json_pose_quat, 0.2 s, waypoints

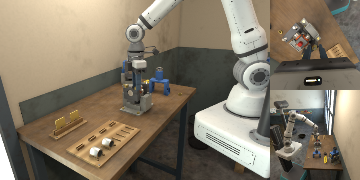R 377 326 131, 0 0 -100, -97 23 0, 27. Base. Camera -253 770 407, 77 -53 -36, -57 -82 -2
{"arm": {"position": [0.377, 0.326, 0.131], "rotation": [0.002, 0.619, -0.785, 0.001], "gripper": 0.027}, "base": [0.000, 0.000, 0.000]}

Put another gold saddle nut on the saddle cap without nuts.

{"arm": {"position": [0.377, 0.326, 0.144], "rotation": [0.002, 0.620, -0.785, 0.001]}}
